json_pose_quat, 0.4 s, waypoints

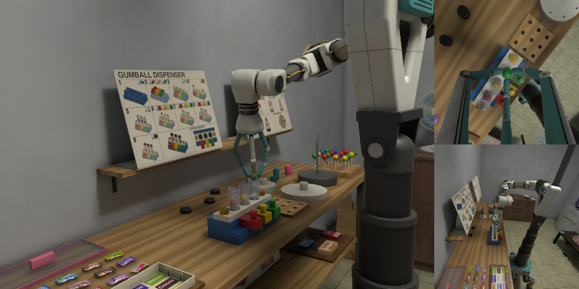R 421 -27 956, 10 -18 -98, -96 -27 -6, 23, tips 0 -17 199, 16 10 199, -15 9 199. Base. Camera -308 808 1235, 72 -68 -16, -69 -72 -4
{"arm": {"position": [0.421, -0.027, 0.956], "rotation": [0.038, 0.790, -0.605, 0.095], "gripper": 0.023, "thumb": [0.000, -0.017, 0.199], "index": [0.016, 0.010, 0.199], "middle": [-0.015, 0.009, 0.199]}, "base": [0.000, 0.000, 0.000]}

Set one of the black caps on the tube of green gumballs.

{"arm": {"position": [0.422, -0.027, 0.963], "gripper": 0.032, "thumb": [0.000, -0.022, 0.199], "index": [0.020, 0.012, 0.199], "middle": [-0.019, 0.011, 0.199]}}
